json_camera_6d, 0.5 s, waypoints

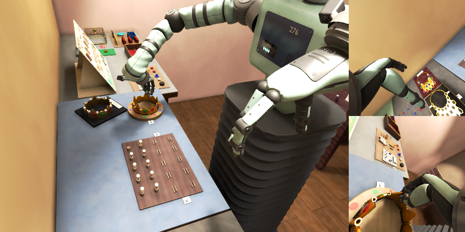R -115 -103 1096, 7 77 64, 40 -61 69, 2, tips 13 32 104, 20 46 106, 5 47 105. L 117 23 292, -6 79 61, 94 -17 31, 81, tips 13 10 103, 18 -89 104, 3 -90 105. Base. Camera 651, 6 -79 -61
{"right": {"position": [-0.115, -0.103, 1.096], "rotation": [-0.913, -0.210, 0.349, 0.401, -0.605, 0.687], "gripper": 0.002, "thumb": [0.013, 0.032, 0.104], "index": [0.020, 0.046, 0.106], "middle": [0.005, 0.047, 0.105]}, "left": {"position": [0.117, 0.023, 0.292], "rotation": [-0.345, -0.586, 0.733, 0.937, -0.166, 0.308], "gripper": 0.081, "thumb": [0.013, 0.010, 0.103], "index": [0.018, -0.089, 0.104], "middle": [0.003, -0.090, 0.105]}, "base": [0.000, 0.000, 0.000]}

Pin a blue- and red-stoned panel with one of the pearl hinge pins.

{"right": {"position": [-0.115, -0.101, 1.098], "rotation": [-0.914, -0.210, 0.348, 0.401, -0.605, 0.687], "gripper": 0.005, "thumb": [0.013, 0.030, 0.104], "index": [0.020, 0.048, 0.105], "middle": [0.005, 0.049, 0.105]}, "left": {"position": [0.117, 0.023, 0.292], "rotation": [-0.345, -0.587, 0.733, 0.937, -0.167, 0.307], "gripper": 0.081, "thumb": [0.013, 0.010, 0.103], "index": [0.018, -0.089, 0.104], "middle": [0.003, -0.090, 0.105]}, "base": [0.000, 0.000, 0.000]}
